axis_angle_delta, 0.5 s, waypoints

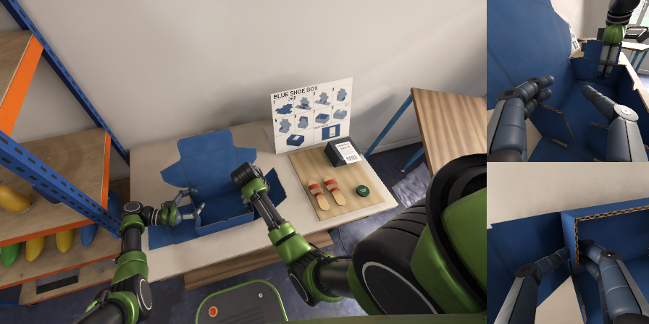R 454 -155 57, -1 20 -98, 3 98 20, 0, tips 0 -3 141, 12 10 146, -12 10 146. L 509 51 111, 37 -91 -16, -93 -36 -7, 43, tips 0 30 145, 12 -29 147, -12 -32 147. Base. Head -16 56. Camera 99 -19 928, 54 -16 -83, -28 -96 0

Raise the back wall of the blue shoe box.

right position: -0.4 0.0 -0.9; rotation: -0.24 0.97 -0.06 0.7; thumb: 0.0 1.6 -0.9; index: 0.0 -2.1 -0.9; middle: 0.0 -2.1 -0.9
left position: -1.6 0.0 -1.3; rotation: 0.29 -0.83 -0.48 5.4; gripper: 4.1; thumb: 0.0 0.0 0.0; index: 0.0 0.0 0.0; middle: 0.0 0.6 -0.1
head: 0.1 0.0
